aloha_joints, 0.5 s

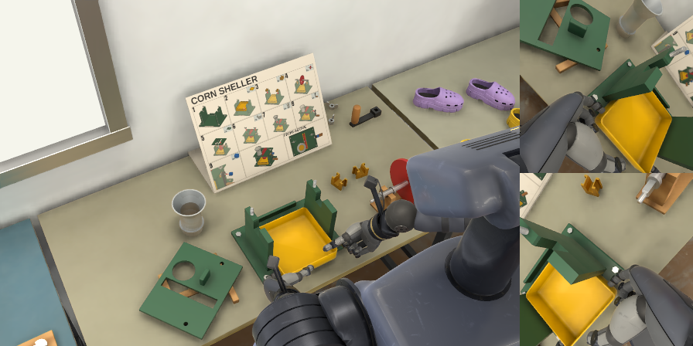R joints 36 39 -76 97 38 -45 140, 471 -55 874, 9 85 -52, 43 -50 -75, 54, tips 15 1 125, 14 96 125, 6 43 74, -10 40 66, -21 39 60. L joints -7 21 -38 104 -12 -45 144, 438 62 866, 52 -74 -42, -44 -66 61, 53, tips 15 -2 125, 15 -96 124, 6 -44 74, -10 -40 66, -22 -39 60. Torso joints 860. Base. Camera -210 384 2071, 61 -22 -76, -33 -94 1
[-0.129, 0.370, -0.667, 1.815, -0.217, -0.785, 2.520, 0.55, 0.015, -0.002, 0.125, 0.015, -0.096, 0.124, 0.006, -0.044, 0.074, -0.010, -0.040, 0.066, -0.022, -0.039, 0.060, 0.632, 0.672, -1.334, 1.686, 0.671, -0.781, 2.437, 0.56, 0.015, 0.001, 0.125, 0.014, 0.096, 0.125, 0.006, 0.043, 0.074, -0.010, 0.040, 0.066, -0.021, 0.039, 0.060, 0.860, 0.000, 0.000, 0.000]

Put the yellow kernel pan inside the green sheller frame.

[-0.100, 0.372, -0.674, 1.790, -0.174, -0.761, 2.508, 0.39, 0.015, -0.002, 0.125, 0.015, -0.082, 0.127, 0.006, -0.044, 0.075, -0.010, -0.040, 0.066, -0.021, -0.039, 0.060, 0.645, 0.652, -1.339, 1.646, 0.720, -0.751, 2.397, 0.40, 0.015, 0.001, 0.125, 0.016, 0.083, 0.126, 0.006, 0.043, 0.074, -0.010, 0.041, 0.066, -0.021, 0.039, 0.060, 0.860, 0.000, 0.000, 0.000]
